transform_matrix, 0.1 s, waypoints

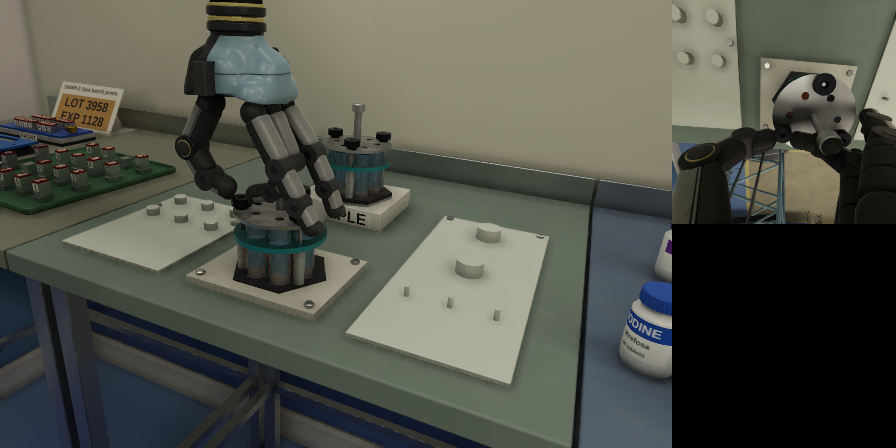R 401 -246 101, 0 -1 -100, -21 -98 1, 15, tips 0 -21 158, 30 103 173, 0 17 161, -30 104 173. Camera -119 -462 295, 91 18 -37, 21 -98 4
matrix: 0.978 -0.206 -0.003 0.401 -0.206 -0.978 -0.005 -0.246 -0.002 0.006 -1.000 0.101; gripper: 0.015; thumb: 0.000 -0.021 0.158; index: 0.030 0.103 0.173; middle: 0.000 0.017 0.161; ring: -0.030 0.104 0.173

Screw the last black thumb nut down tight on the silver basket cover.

matrix: 0.978 -0.211 -0.007 0.401 -0.211 -0.978 0.000 -0.246 -0.007 0.001 -1.000 0.097; gripper: 0.001; thumb: 0.000 -0.008 0.151; index: 0.030 0.099 0.175; middle: 0.000 -0.005 0.147; ring: -0.030 0.108 0.171
